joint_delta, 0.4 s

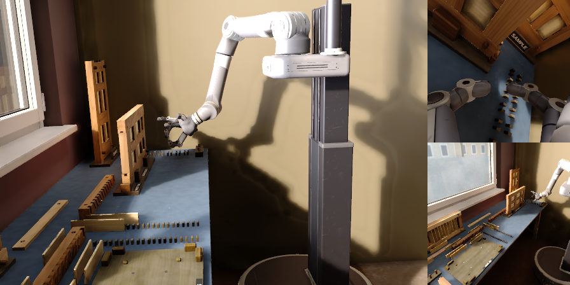R joints 62 81 14 92 -37 -48 56, 604 -398 105, 83 -11 -55, 27 -78 56, 24, tips 0 -25 158, 30 124 157, 0 23 160, -30 124 157. Torso joints 982. Base. Camera 423 1704 529, -2 -98 -21, -100 3 -4

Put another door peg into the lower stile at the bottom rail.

R441446417519495540425500t500500501i500500500m500499500r500500500 B500500500
